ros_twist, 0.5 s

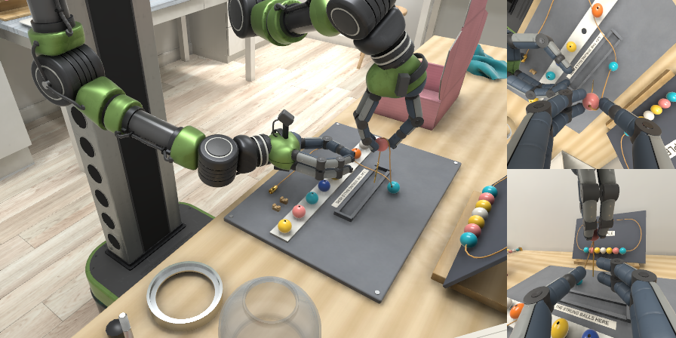R 584 -13 92, 93 36 0, 36 -93 0, 14, tips 0 -16 145, 12 15 146, -12 15 146. L 640 1 147, 0 0 -100, 82 58 0, 16, tips 0 18 145, 12 -16 146, -12 -16 147. Base. Camera 824 -615 523, -49 65 -59, 80 60 0

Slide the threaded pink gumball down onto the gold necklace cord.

right_twist: {linear: {x: 0.002, y: -0.001, z: 0.000}, angular: {x: 0.00, y: 0.00, z: -0.01}}
right_gripper: {position: 0.014}
right_thumb: {thumb_x: 0.000, thumb_y: 0.000, thumb_z: 0.000}
right_index: {index_x: 0.000, index_y: 0.000, index_z: 0.000}
right_middle: {middle_x: 0.000, middle_y: 0.000, middle_z: 0.000}
left_twist: {linear: {x: 0.001, y: -0.001, z: 0.000}, angular: {x: 0.00, y: 0.00, z: 0.00}}
left_gripper: {position: 0.002}
left_thumb: {thumb_x: 0.000, thumb_y: 0.000, thumb_z: 0.000}
left_index: {index_x: 0.000, index_y: 0.000, index_z: 0.000}
left_middle: {middle_x: 0.000, middle_y: 0.000, middle_z: 0.000}
cmd_vel: {linear: {x: 0.000, y: 0.000}, angular: {z: 0.000}}
